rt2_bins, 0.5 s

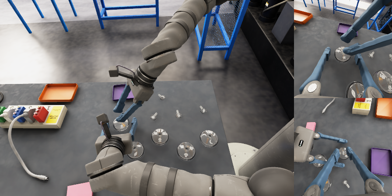R 717 51 79, 54 25 -80, 43 -91 0, 24. L 723 63 28, 14 -81 -57, -99 -17 0, 88. Camera 556 371 581, 12 -61 -78, -99 -10 -7

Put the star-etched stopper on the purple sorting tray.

0 131 129 117 128 128 128 205 128 127 127 128 128 129 142
